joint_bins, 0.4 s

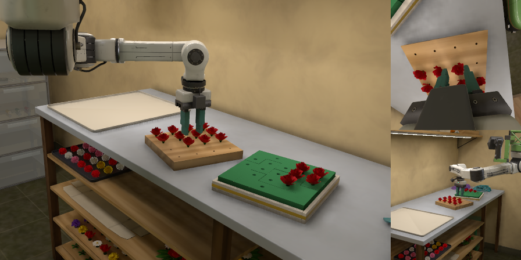R joints -58 80 90 98 -80 -91 65, 789 59 88, 1 0 -100, -97 26 -1, 38. Torso joints 333. Base. Camera 9 -755 484, 66 68 -33, 73 -69 4

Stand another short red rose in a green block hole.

123 127 129 128 129 129 135 103 128 128 128 128
